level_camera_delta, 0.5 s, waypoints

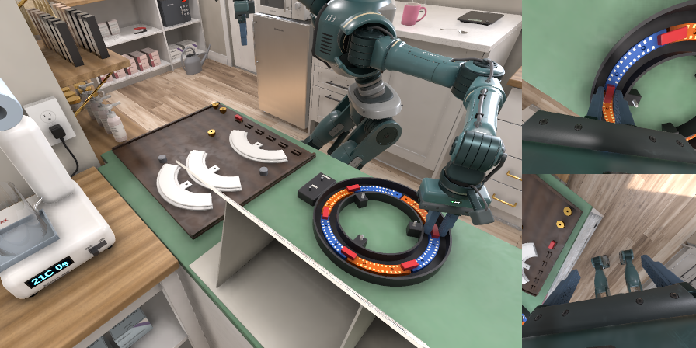R -79 325 1159, 0 100 0, -4 0 100, 110. L 353 531 413, 0 100 -1, -96 0 27, 19. Base. Camera 559, -3 65 76, 100 5 0

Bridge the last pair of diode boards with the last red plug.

R500500501 L495478505500500500501 B501500500
